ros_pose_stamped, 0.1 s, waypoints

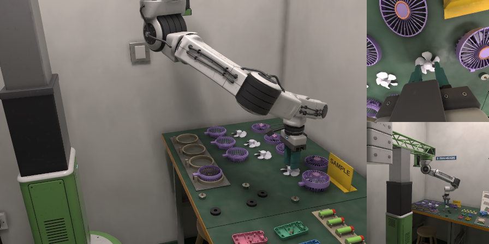R 751 -98 39, 0 0 -100, 0 -100 0, 34. Base. Camera 129 -1095 672, 20 90 -38, 97 -24 -4
pose: {position: {x: 0.7513, y: -0.0983, z: 0.0386}, orientation: {x: 1.000, y: -0.002, z: 0.001, w: 0.001}}
gripper: {position: 0.0344}
base: {forward: 0.0000, left: 0.0000, turn_left: 0.000}

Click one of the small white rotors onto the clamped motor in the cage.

pose: {position: {x: 0.7513, y: -0.0983, z: 0.0286}, orientation: {x: 1.000, y: 0.000, z: -0.001, w: -0.002}}
gripper: {position: 0.0093}
base: {forward: 0.0003, left: 0.0003, turn_left: 0.000}
